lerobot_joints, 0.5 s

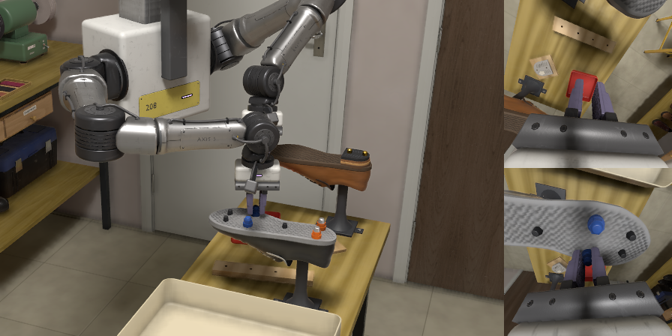R joints 93 34 -94 95 92 -87 104, 553 -150 221, 0 0 -100, -68 -73 0, 15. L joints 127 12 -123 114 105 -45 46, 442 -21 270, 18 -19 -96, -71 -70 0, 18. Torso joints 315. Base. Camera 1586 -1257 1004, -63 66 -42, 72 70 3
{"right_j1.pos": 93.1, "right_j2.pos": 34.1, "right_j3.pos": -94.3, "right_j4.pos": 95.2, "right_j5.pos": 92.2, "right_j6.pos": -87.3, "right_j7.pos": 103.8, "right_grip.pos": 16, "left_j1.pos": 126.7, "left_j2.pos": 12.2, "left_j3.pos": -123.1, "left_j4.pos": 114.3, "left_j5.pos": 105.1, "left_j6.pos": -45.4, "left_j7.pos": 45.9, "left_grip.pos": 19, "t1.pos": 315.4, "forward.pos": 0.0, "left.pos": 0.0, "turn_left.pos": 0.0}

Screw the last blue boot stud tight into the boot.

{"right_j1.pos": 94.0, "right_j2.pos": 33.9, "right_j3.pos": -95.3, "right_j4.pos": 95.1, "right_j5.pos": 93.1, "right_j6.pos": -86.9, "right_j7.pos": 158.9, "right_grip.pos": 0, "left_j1.pos": 126.8, "left_j2.pos": 12.3, "left_j3.pos": -123.0, "left_j4.pos": 114.3, "left_j5.pos": 105.3, "left_j6.pos": -45.6, "left_j7.pos": 45.8, "left_grip.pos": 19, "t1.pos": 314.2, "forward.pos": 0.2, "left.pos": 0.1, "turn_left.pos": 0.0}
